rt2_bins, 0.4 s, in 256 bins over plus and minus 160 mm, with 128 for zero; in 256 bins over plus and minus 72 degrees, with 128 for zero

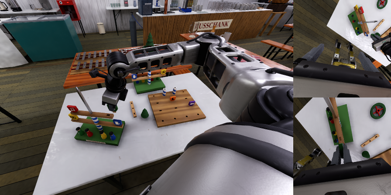R 430 -118 239, 22 21 -95, 70 -71 0, 9. L 386 120 502, 0 0 -100, 0 -100 0, 110. Base. Head -38 45. Camera 104 -49 597, 56 -43 -71, -61 -79 0

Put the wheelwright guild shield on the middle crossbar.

0 129 132 129 128 128 127 255 128 128 128 128 128 128 0 128 128 128 128 128
